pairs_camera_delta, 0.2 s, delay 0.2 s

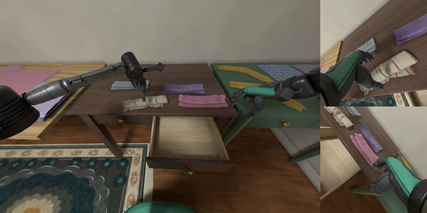R 342 8 447, 2 69 73, -36 -67 65, 56, tips 15 11 124, 24 82 125, 6 82 125, -10 40 66, -21 39 59. L -90 -72 575, 4 74 68, 15 66 -73, 87, tips 15 4 124, 21 -98 125, 4 -98 125, -12 -99 122, -27 -98 106. Base. Head 3 32. Camera 1199, -3 -70 -71

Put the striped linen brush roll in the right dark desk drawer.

R: position x=+1 y=-3 z=-2 rotation rx=-0.1 ry=+0.8 rz=-1.5 grip=+1 thumb thumb_x=+0 thumb_y=+0 thumb_z=+0 index index_x=+0 index_y=+0 index_z=+0 middle middle_x=+0 middle_y=+0 middle_z=+0 ring ring_x=+0 ring_y=+0 ring_z=+0 little little_x=+0 little_y=+0 little_z=+0 | L: position x=+5 y=+11 z=+11 rotation rx=-1.7 ry=-0.2 rz=-0.1 grip=+1 thumb thumb_x=+0 thumb_y=+0 thumb_z=+0 index index_x=+0 index_y=+0 index_z=+0 middle middle_x=+0 middle_y=+0 middle_z=+0 ring ring_x=+0 ring_y=+0 ring_z=+0 little little_x=+0 little_y=-1 little_z=-1 | base forward=+0 left=+0 turn_left=+0.0
